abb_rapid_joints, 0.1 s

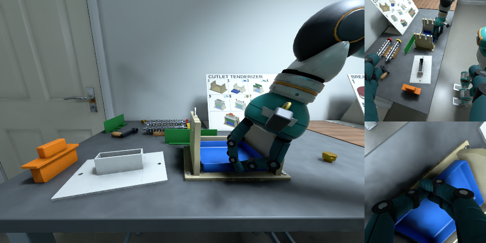R joints 69 69 -57 125 80 -70 17, 414 -141 37, 17 32 -93, 55 75 36, 0, tips 0 -3 141, 12 -1 143, -12 10 146. L joints 45 70 33 105 -55 104 -116, 357 308 373, 25 -81 -53, -97 -22 -13, 126, tips 0 75 145, 12 -74 147, -12 -74 147. Torso joints 467. Base. Head -4 15. Camera 201 -6 186, 97 -6 -25, -6 -100 0
T_ROB_R: MoveAbsJ [69.0,69.1,-56.7,125.5,80.0,-69.7,16.7], vmax, fine, tool0;
T_ROB_R: g_MoveTo 0.0;
T_ROB_R: Set_thumb [0.0,-2.7,141.1];
T_ROB_R: Set_index [11.5,-0.9,142.5];
T_ROB_R: Set_middle [-11.5,10.1,146.4];
T_ROB_L: MoveAbsJ [45.5,69.7,32.5,105.4,-54.8,103.8,-115.9], vmax, fine, tool0;
T_ROB_L: g_MoveTo 126.1;
T_ROB_L: Set_thumb [0.0,75.1,145.4];
T_ROB_L: Set_index [11.5,-74.1,146.5];
T_ROB_L: Set_middle [-11.5,-74.1,146.5];
Set_torso [467.0];
Set_base [0.0,0.0,0.0];
Set_head [-3.5,14.6];

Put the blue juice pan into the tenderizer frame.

T_ROB_R: MoveAbsJ [69.1,69.0,-56.7,125.4,80.0,-69.8,16.7], vmax, fine, tool0;
T_ROB_R: g_MoveTo 9.5;
T_ROB_R: Set_thumb [0.0,-13.2,144.7];
T_ROB_R: Set_index [11.5,12.3,146.1];
T_ROB_R: Set_middle [-11.5,17.3,146.4];
